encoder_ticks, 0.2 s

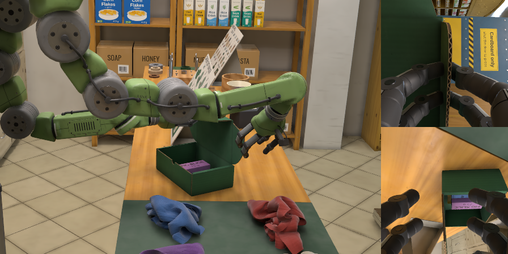R joints 14 33 37 31 164 134 -56, 633 -201 1011, 1 54 -84, -100 1 0, 52, tips 19 -34 147, 18 34 146, -18 34 146, -18 -34 147. L joints -29 -21 26 93 94 35 66, 591 49 1061, 100 -1 1, -1 0 100, 0, tips 19 6 146, 18 -6 145, -18 -6 145, -18 6 145. Torso joints 785. Base. Camera -312 -1418 1592, 49 81 -33, 86 -50 3
2210,2419,2468,2396,3909,3575,1414,52,19,-34,147,18,34,146,-18,34,146,-18,-34,147,1714,1808,2345,3109,3120,2442,2797,0,19,6,146,18,-6,145,-18,-6,145,-18,6,145,785,0,0,2048

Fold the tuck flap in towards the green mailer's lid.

2209,2422,2466,2394,3909,3574,1415,53,19,-35,147,18,34,146,-18,34,146,-18,-34,147,1721,1916,2160,3094,2732,2448,3174,0,19,-23,126,18,32,117,-18,32,117,-18,-33,115,785,0,0,2048
